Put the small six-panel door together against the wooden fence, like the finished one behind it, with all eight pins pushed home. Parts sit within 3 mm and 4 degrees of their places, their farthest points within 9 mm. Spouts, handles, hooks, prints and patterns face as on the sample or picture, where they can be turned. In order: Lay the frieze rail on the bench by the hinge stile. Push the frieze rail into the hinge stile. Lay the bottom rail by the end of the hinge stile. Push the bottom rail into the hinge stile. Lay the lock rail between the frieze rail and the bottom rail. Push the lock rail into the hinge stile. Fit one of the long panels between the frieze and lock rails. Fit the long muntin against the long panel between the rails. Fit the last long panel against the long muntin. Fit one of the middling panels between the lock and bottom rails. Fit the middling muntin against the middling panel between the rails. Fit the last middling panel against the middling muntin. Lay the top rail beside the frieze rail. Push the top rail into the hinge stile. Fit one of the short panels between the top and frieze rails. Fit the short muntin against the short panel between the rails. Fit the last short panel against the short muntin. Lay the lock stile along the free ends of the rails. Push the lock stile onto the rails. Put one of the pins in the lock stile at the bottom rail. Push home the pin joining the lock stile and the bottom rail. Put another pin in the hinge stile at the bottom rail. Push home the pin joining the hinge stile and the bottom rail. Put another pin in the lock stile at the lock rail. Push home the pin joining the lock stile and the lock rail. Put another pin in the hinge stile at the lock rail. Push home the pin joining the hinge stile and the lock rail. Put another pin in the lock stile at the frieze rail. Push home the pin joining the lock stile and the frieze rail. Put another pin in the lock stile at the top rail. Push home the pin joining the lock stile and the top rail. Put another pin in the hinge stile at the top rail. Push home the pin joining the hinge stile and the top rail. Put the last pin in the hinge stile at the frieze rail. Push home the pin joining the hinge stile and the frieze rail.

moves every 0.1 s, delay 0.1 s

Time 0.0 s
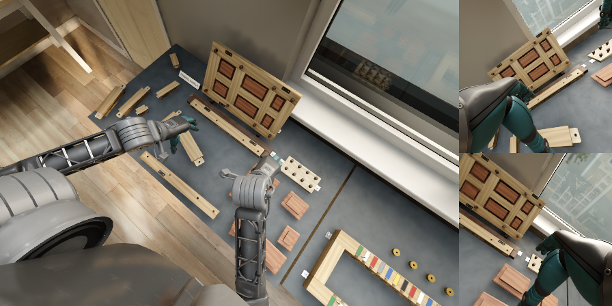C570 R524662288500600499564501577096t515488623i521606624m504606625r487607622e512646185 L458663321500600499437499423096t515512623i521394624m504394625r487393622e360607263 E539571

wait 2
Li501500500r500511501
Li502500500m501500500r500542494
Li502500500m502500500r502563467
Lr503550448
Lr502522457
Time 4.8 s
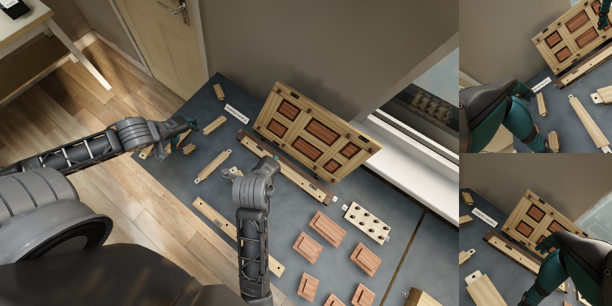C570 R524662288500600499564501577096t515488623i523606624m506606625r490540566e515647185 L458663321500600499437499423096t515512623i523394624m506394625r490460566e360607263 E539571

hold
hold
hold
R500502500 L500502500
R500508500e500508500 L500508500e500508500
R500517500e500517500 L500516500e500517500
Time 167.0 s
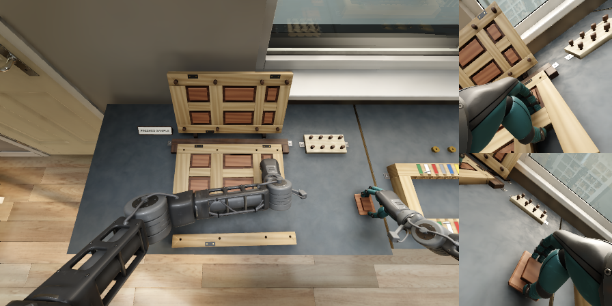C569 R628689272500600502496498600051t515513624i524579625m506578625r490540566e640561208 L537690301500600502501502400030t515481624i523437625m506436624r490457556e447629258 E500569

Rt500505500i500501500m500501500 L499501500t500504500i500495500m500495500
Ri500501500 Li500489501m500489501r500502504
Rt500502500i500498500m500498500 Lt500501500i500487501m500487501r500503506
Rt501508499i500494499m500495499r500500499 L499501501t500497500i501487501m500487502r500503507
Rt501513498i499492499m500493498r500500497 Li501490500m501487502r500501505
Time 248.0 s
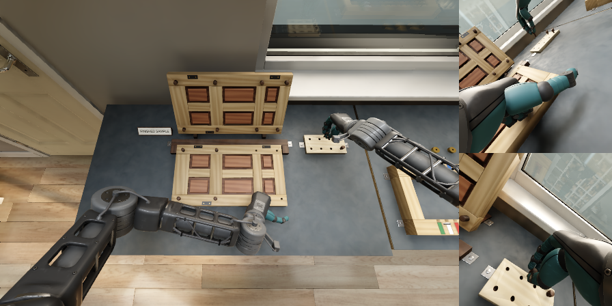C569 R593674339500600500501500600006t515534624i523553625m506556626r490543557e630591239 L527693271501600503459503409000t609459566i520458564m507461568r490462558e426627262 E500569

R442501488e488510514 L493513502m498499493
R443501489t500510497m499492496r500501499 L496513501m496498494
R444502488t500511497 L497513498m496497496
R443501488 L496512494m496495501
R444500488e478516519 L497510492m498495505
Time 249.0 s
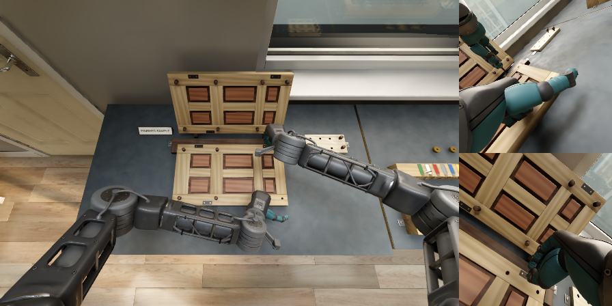C569 R534675328500600500501500600005t515534624i523554625m506555626r490544556e610606256 L526692271500600501459501409000t609459566i520458564m505458568r490462558e427626263 E500569

R486510498 L495476506m501503496
L486477512499499500500m499501494
L477483522500498500500m498500495
L469492530500498500500m499499497
L465497534500497500500e467483504
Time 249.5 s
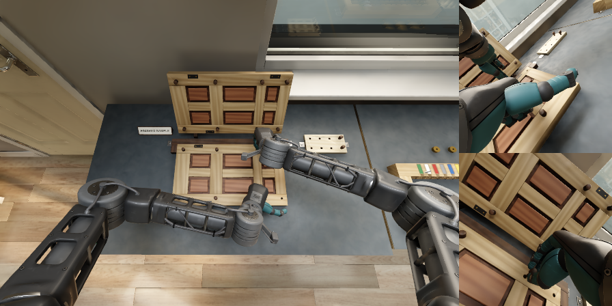C569 R526678327500600500501500600006t515534625i523554625m506555626r490544556e604610259 L521682277500600500461500408000t609459566i520458564m506460565r490462558e421621266 E500569

L463500534500497500500
L464500534500497500500
R500501500 L463500534500497500500
L463500534500497500500e473483498
L463500534500497501500
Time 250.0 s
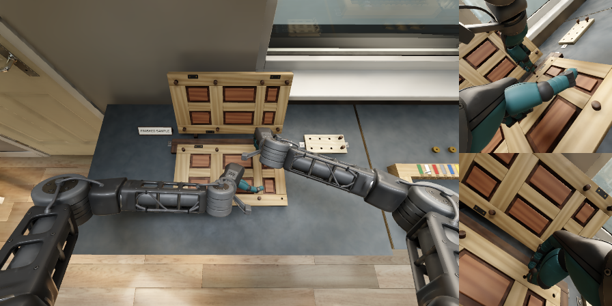C569 R526678327500600500501500600006t515534625i523554625m506555626r490544556e604610259 L502682295500600500465500406000t609459566i520458564m506459564r490462558e403613266 E500569

L466500532
L470500529500498500500
L475500524
Rt498508497r500499501 L482500517500498500500
L489500511
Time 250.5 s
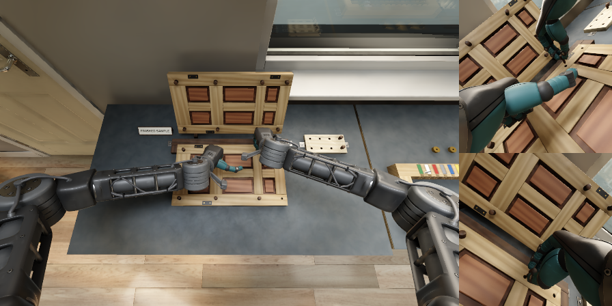C569 R526678327500600500501500600006t515534625i523554625m506555626r490544556e604610259 L485682311500600500469500405000t609459566i520458564m506459564r490462558e392606265 E500569

hold
hold
hold
hold
hold
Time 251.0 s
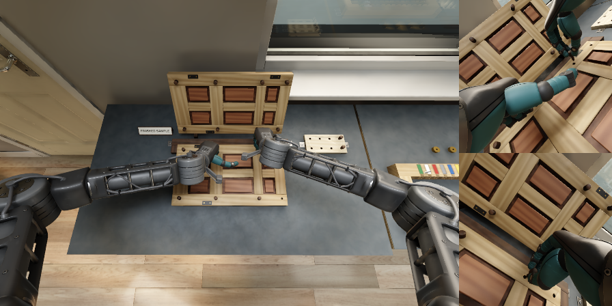C569 R526678327500600500501500600006t514534624i523554625m506555626r490543557e604610259 L482682314500600500470500404000t609459566i520458564m506459564r490462558e391605264 E500569

R500500501
hold
hold
hold
R500503500
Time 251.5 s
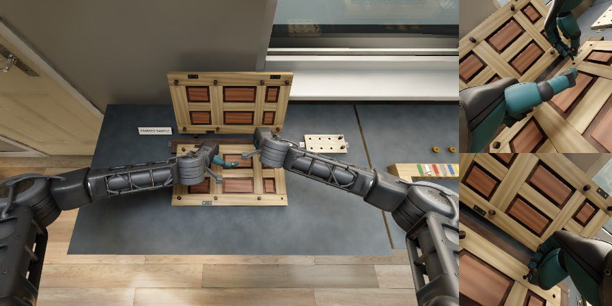C569 R526678327500600500501500600006t514534624i523554625m506555626r490543557e604610259 L482682314500600500470500404000t609459566i520458564m506459564r490462558e391605264 E500569

R499505500
R499506500t500509498m500493497r500501499
R499505500
R500505500
R500506499t500510497
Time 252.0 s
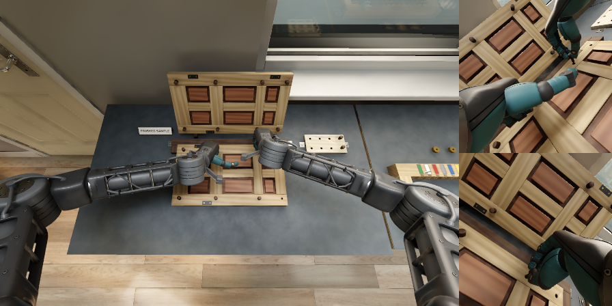C569 R526681327500600500501500600006t514534624i523554625m507555626r490543556e604611258 L482682314500600500470500404000t609459566i520458564m506459564r490462558e391605264 E500569

R500506499
R500505499
R500504499t501510497m499492496
Rt501512497i500497499
hold
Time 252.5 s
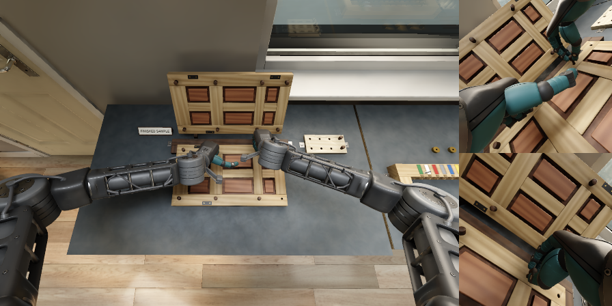C569 R526682327500600500501500600005t514534624i523554625m507555626r490544556e603612258 L482682314500600500470500404000t609459566i520458564m506459564r490462558e391605264 E500569

hold
R500502499t500506498i499498499m500496498
R500500500t500499500i499500500m500499500
Rt500498500i500502500m500502500
Rt500496500i500505500m500504500 L499500500
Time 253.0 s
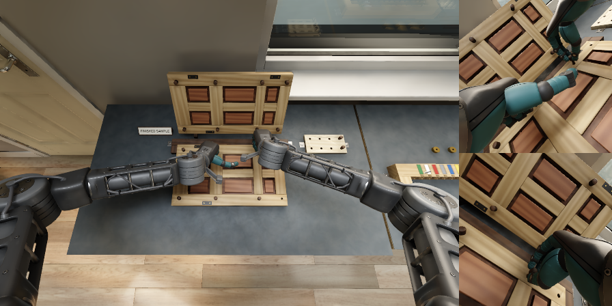C569 R526682327500600500501500600006t515533625i524554625m506555626r490544556e603612258 L482682314500600500470500404000t609459566i520458564m506459564r490462558e391605264 E500569

Rt500491499i501512500m500513499r500499502
R501498500i500512501r500499505 L501500500
R505489500t500497500i500508501m500507500r500499505 L510500503500501500500e508499507
R513481500r500499505 L521500506e517501512
R530485502r500499505 L532500510500502500500
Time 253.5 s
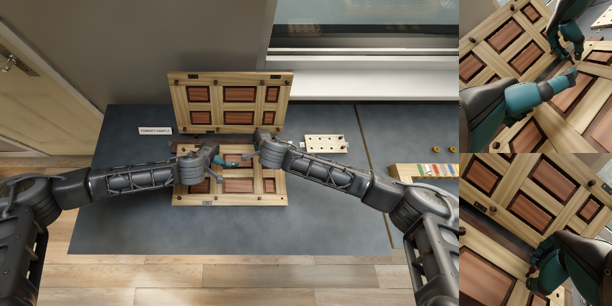C569 R527680327500600500501500600028t515524624i524567626m506568625r490542560e604611258 L483682315500600500470500405000t609459566i520458564m506459564r490462558e392605265 E500569

R546494502r500498504 L538500511500503500500
R555500501r500499503e533481479 L542500512500503500500
R557500502e531479478 L545500513500503500500
R557500503e528479478 L546500515500504500500
R556500502 L544500514501504500500
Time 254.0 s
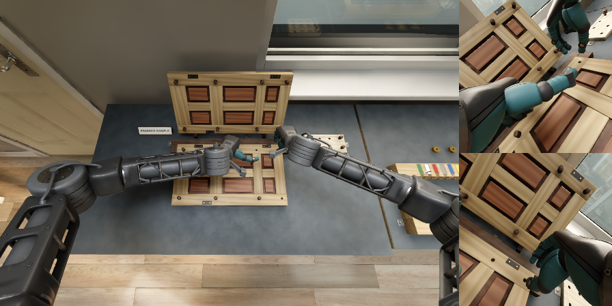C569 R550677328500600500501500600027t515526624i524567626m506568625r490540566e619602249 L504682320500600499465499406000t609459566i520458564m506459564r490462558e410608273 E500569

R556500502 L539500512501503500500
R556501502 L534500510500502499500e533499507
R557500503 L526500508500502499500
R556500503 L518499506
R556500502 L509500502
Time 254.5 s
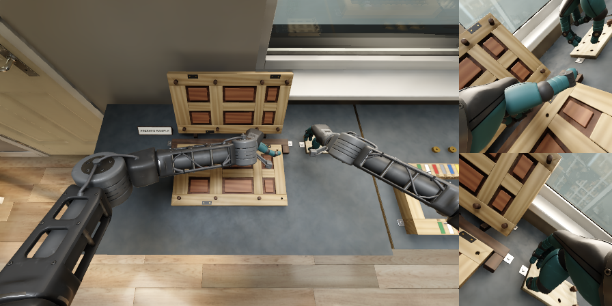C569 R580676329500600500501500600027t515526624i524567626m506568625r490541566e630592237 L524682326500600500460500408000t609459566i520458564m506459564r490462558e429608277 E500569

R556501501
R556500502
R553502502
R540513502e501496500
R525524501
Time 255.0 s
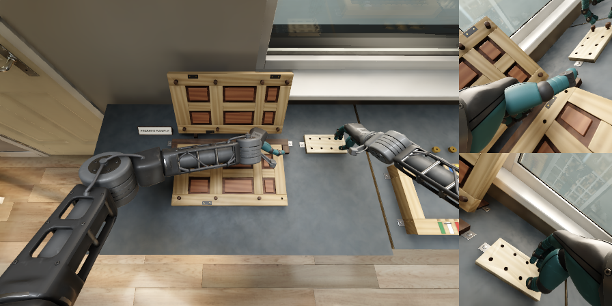C569 R610677330500600500501500600027t515526624i524567626m506568625r490541566e635585229 L526682327500600500460500408000t609459566i520458564m506459564r490462558e431609277 E500569

R510525501
R503521499
R500511500
R500504500
hold
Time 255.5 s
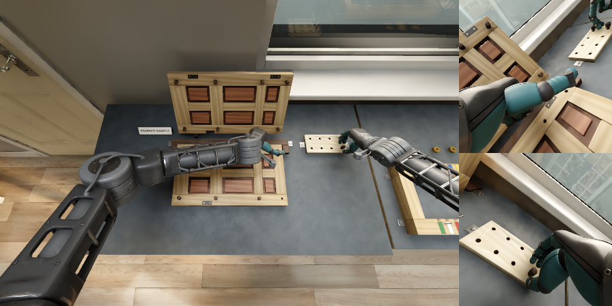C569 R617687330500600500501500600027t515526624i524567626m506568625r490541566e633588232 L526682327500600500460500408000t609459566i520458564m506459564r490462558e431609277 E500569

hold
hold
hold
Rt500505500i500494500m500495500
hold
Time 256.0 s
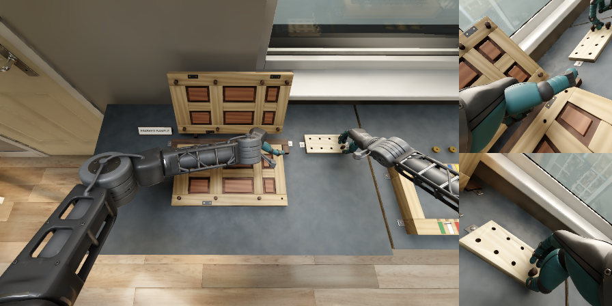C569 R617687330500600500501500600027t515526624i524567626m506568625r490541566e633588232 L526682327500600500460500408000t609459566i520458564m506459564r490462558e431609277 E500569

Rt500505500i500493500m500495500
Rt500505500i500493500m500495500
Rt500504500i500493500m500495500
Rt500505500i500493499m500495500
Rt500505500i500493499m500495500
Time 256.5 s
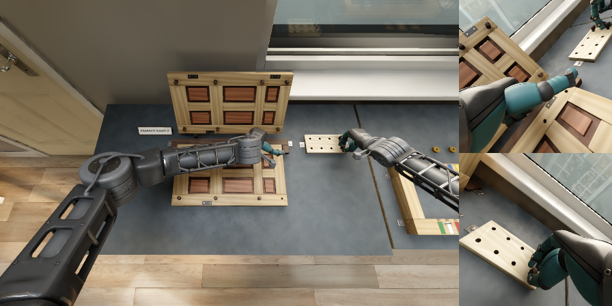C569 R617687330500600500501500600010t515533624i524557626m506560625r490541566e633588232 L526682327500600500460500408000t609459566i520458564m506459564r490462558e431609277 E500569

Rt500502499i499498499m500499499
Rt501506498i499498499m500498498r500500499
Rt502511496i498497498m500496497r500500497
R500495500t502512496i499495498m500495498
R500484500r500500497
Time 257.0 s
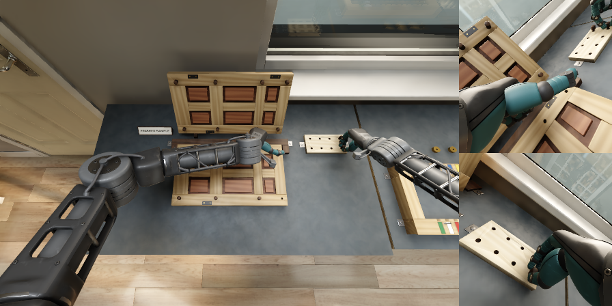C569 R617687330500600500501500600006t515535624i524554625m506558625r490541565e633588232 L526682327500600500460500408000t609459566i520458564m506459564r490462558e431609277 E500569

R497474497t501510497i499494498r500500497
R489470490m499494497
R477476482r500500497 L500500500
R466488474
R460498469r500501497
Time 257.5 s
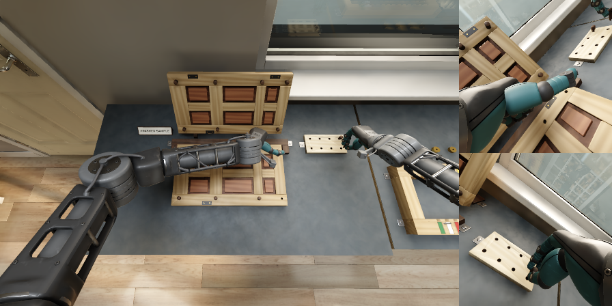C569 R612675326501600500501500600004t515536624i524553625m506558625r490541560e636583226 L526682327500600500460500408000t609459566i520458564m506459564r490462558e431609277 E500569

R458500467
R458500467
R458500468i499496499r500501499
R458501468
R458501467
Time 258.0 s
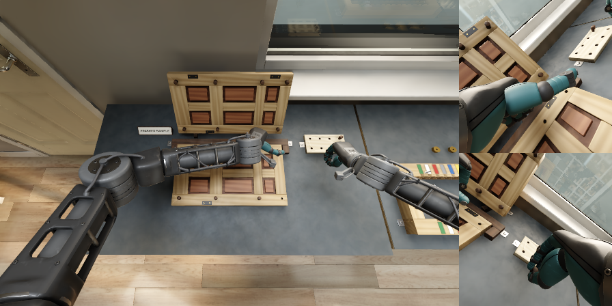C569 R590674309501600500501500600004t515536624i524553625m506558625r490542557e638582221 L526682327500600500460500408000t609459566i520458564m506459564r490462558e431609277 E500569

R458500467
R458500468e497509506
R458500468
R458500468
R459502468
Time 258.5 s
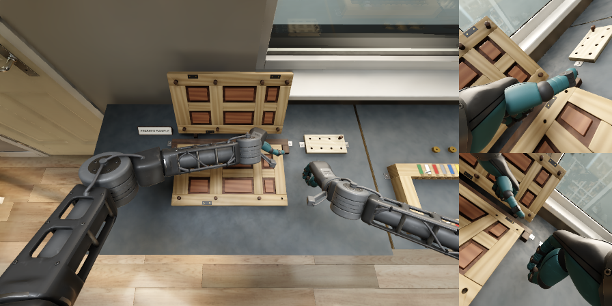C569 R567674292500600501501499600004t515536624i524552625m506558625r490542557e636586223 L526682327500600500460500408000t609459566i520458564m506459564r490462558e431609277 E500569

R463503471 L500500500
R471506477
R481510485
R490510492
R496506497
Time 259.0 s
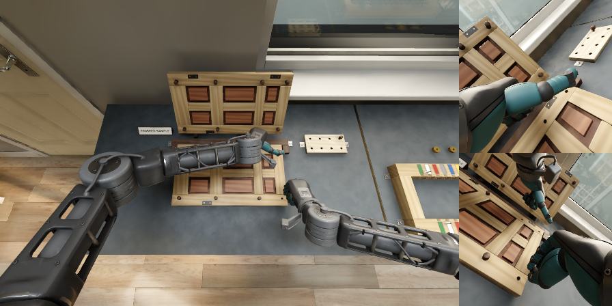C569 R550677278500600500501500600004t515536624i524552625m506558625r490542557e632598227 L526682327500600500460500408000t609459566i520458564m506459564r490462558e432609277 E500569

hold
hold
L494500489500499500500
L487500477500498500500
L480501465500497500500
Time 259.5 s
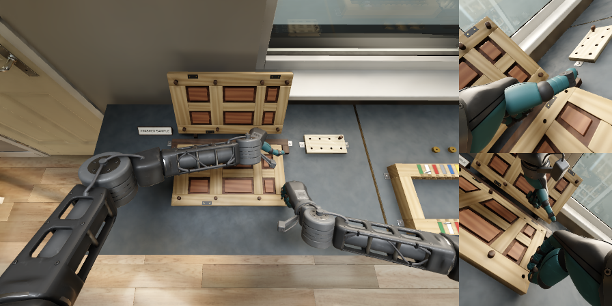C569 R549679278500600500501500600004t515536624i524552625m506558625r490542557e631599227 L525681325500600500461500408000t609459566i520458564m506459564r490462558e430609277 E500569

L476500458500497500500e470505491
L475500454500497500500e470504490
L474500454500496500500e471506488
L475501456499496501500e474507487
L478500460499496501500e479506487
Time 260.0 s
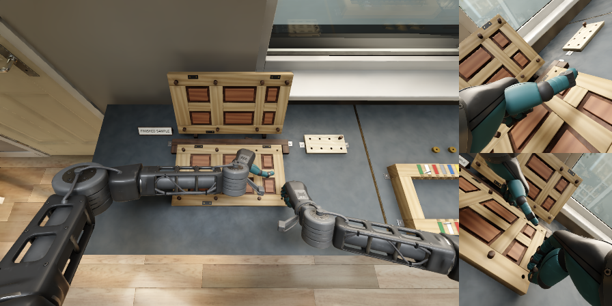C569 R549679278500600500501500600004t515536624i524552625m506558625r490542557e631599227 L513682304501600501466501406000t609459566i520458564m506459564r490462558e414612272 E500569

L484499470e484504490
L489500479500498500500e489503493
L494501489
hold
L500500500
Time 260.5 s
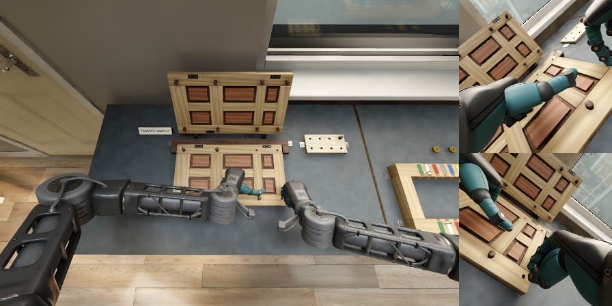C569 R549679278500600500501500600004t515536624i524552625m506558625r490542557e631599227 L504682289500600500471500404000t609459566i520458564m506459564r490462558e407615267 E500569

hold
hold
hold
R499502500
R498504500
R497506500
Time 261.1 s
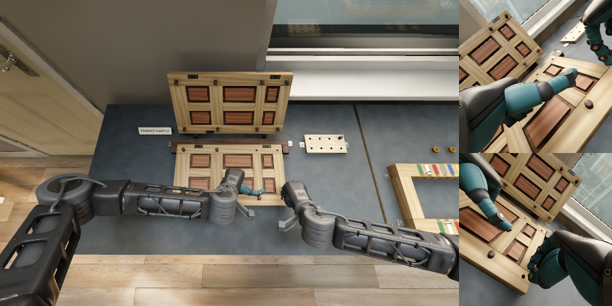C569 R548679278500600500501500600004t515536624i524552625m506558625r490542557e631599227 L504682289500600500471500404000t609459566i520458564m506459564r490462558e407615267 E500569

R496506499
R497505499
R499505499
R500506499
R500506499
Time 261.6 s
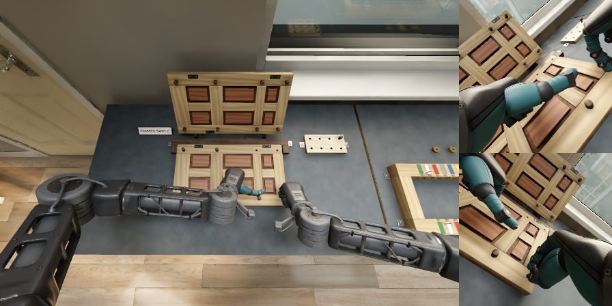C569 R547682277500600500501500600004t515536624i524552625m506558625r490542557e629602228 L504682289500600500471500404000t609459566i520458564m506459564r490462558e407615267 E500569

hold
hold
hold
Rt500505498i499498499m500497499
R500500500t500499500i500499500m500499500
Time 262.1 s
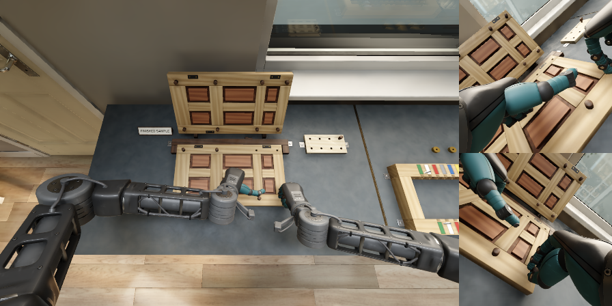C569 R547683277500600500501500600004t515536624i524552625m506558625r490542557e629602228 L504682289500600500471500404000t609459566i520458564m506459564r490462558e407615267 E500569

Rt500498500i500502500m500502500
Rt500496500i500504500m500504500
Rt500491500i501517501m500510500r500499502
R501498500i501516500m500511500r500499505
R502489502t500495500i499510499m500505500r500498506
R506480506i499502499r500499506 L502500500
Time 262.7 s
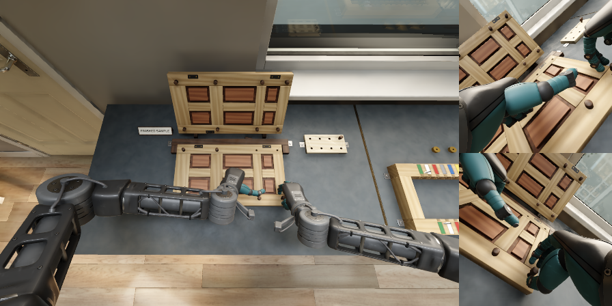C569 R547682277500600500501500600027t515527624i525567626m506569625r490541560e629602228 L504682289500600500471500404000t609459566i520458564m506459564r490462558e407615267 E500569

R518483517i499499500r500499504 L513500497500502500500
R530492528r500500503e511475497 L526500493500505500500
R538498534 L540500490500507500500
R539499536 L548500489500508500500e541506508
R539500536 L552501486500509500500e545505507
